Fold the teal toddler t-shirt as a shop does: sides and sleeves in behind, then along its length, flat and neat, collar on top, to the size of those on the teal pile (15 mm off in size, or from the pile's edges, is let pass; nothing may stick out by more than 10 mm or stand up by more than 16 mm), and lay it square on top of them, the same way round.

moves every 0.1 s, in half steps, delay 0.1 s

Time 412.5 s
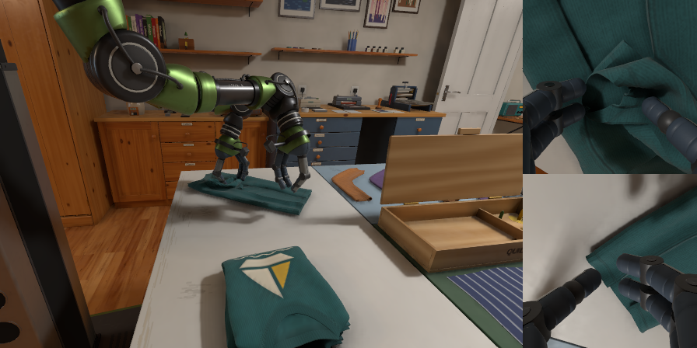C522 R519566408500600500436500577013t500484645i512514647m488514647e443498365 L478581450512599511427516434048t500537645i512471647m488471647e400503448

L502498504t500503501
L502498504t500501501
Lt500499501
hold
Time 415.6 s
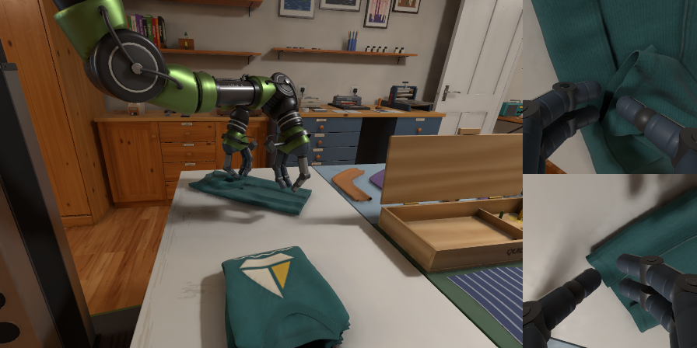C522 R519566408500600500436500577013t500484645i512514647m488514647e443498365 L482578454511599510435514425015t500516644i512484645m488483645e404503450

R498498498500496498500 L498484502492466500500t500498500i500501500m500501500
R498498498498494496500t500501500 L498484504492462500500t500501500i500501500m500500501
R498498496498492496500 L498484504492460500500t500497499i500503500m500503500
R498498496498490496500i500499500m500499500 L500482506492458500500t500499500i500502500
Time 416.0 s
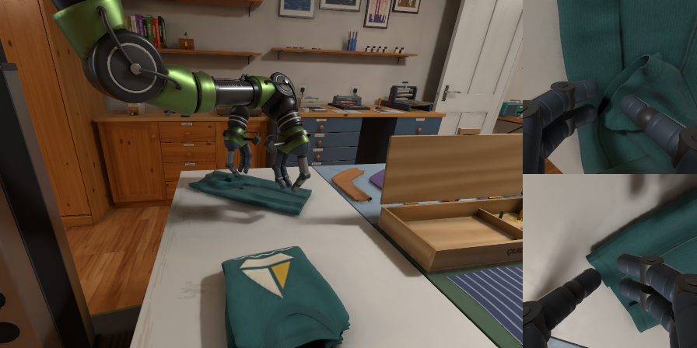C522 R519566407501600500434501575013t500484645i512514647m488514647e443498364 L482576454509599507452511413018t500517645i512483646m488482646e402503450

R496498496498488494500 L500482506492458498500t500497499m500502499
R496498494496486494500 L502482508492456498500t500499501i500501500m500502500
R496496494496484494500 L500482508492454498500t500498499i500502499m500502499
R498496494496484494500i500499500 L501482510490452501500t500499500i500502500m500502500
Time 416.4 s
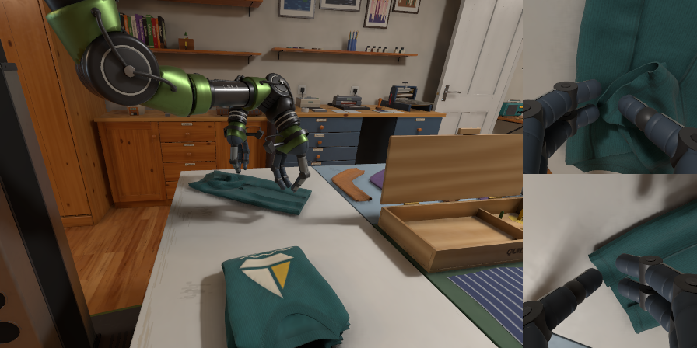C522 R519566407504600498429504571011t500485645i512513647m488513647e441499363 L483573456508600505476506403014t500516645i512485646m488484646e399503451

R496496494496484492500t500501500 L503482512490452499500t500498499
R496498494496484492500 L503482514490452499500t500499501m500502501
R496498494494482492500 L503482514492452498500t500498499i500502499m500502499
R498498494496482492500i500499500 L501484514492452500500t500499501i500502500m500502500
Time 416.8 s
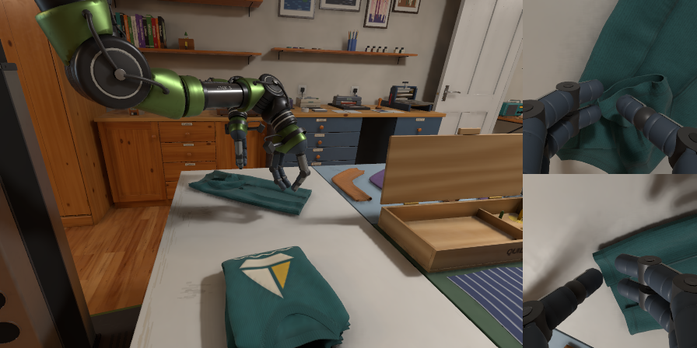C522 R519566406508600495423509563010t500486645i512513647m488513647e438500361 L483570458507600501505500400010t500514645i512486646m488486646e396504451

R496498492496482492500t500501500m500499500 L503484516492452500500t500498499i500502499m500502499
R496498492496482492500 L503484516490454499500t500499501i500501501m500501501
R496496494496482492500t500504499i500497499m500497499 L503484518492456498500t500499500i500501500m500501500
R496496494494482492500t500501500i500499500m500499500 L503486518492456498500t500495498i500504499m500504499
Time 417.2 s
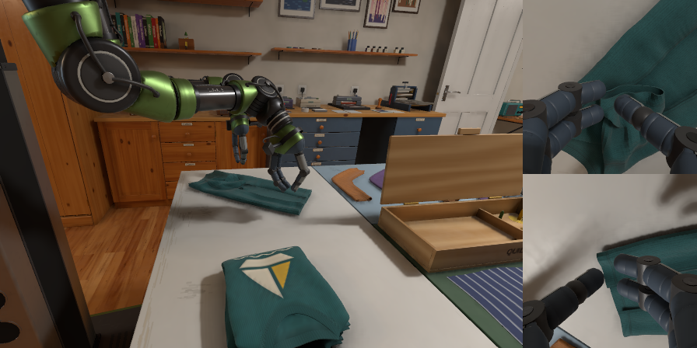C522 R518566405513599494417514554009t500487645i512512647m488513647e435502358 L484567460507600497533495406007t500512645i512488646m488488646e393504450

R496498494496482492500 L505488518492458498500t500499500i500501500m500501500
R498498494496484492500i500501500 L503490518492460500500t500497499i500503499m500503499
R498498492496484492500 L503490518494464500500t500502501i500499501m500499501
R498498494496486494500i500499500 L503490516494466500500t500498499i500502499m500502499
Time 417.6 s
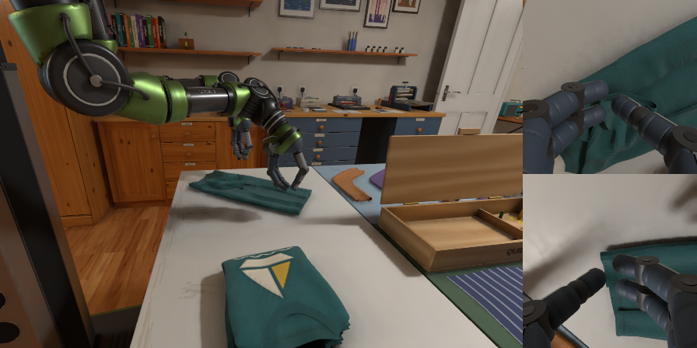C522 R518565404518598492413520544006t500488645i512511647m488512646e431503356 L485565464509599494556490418003t500510644i512490646m488490646e390505449

R496498494496486494500i500499500m500499500 L503490516494468498500t500501501i500499501m500499501
R496498494498488494500 L503492514494470498500t500502502
R496498494498488494500 L503492514496474498500t500502502
R498498496498490496500 L503492512496478500500
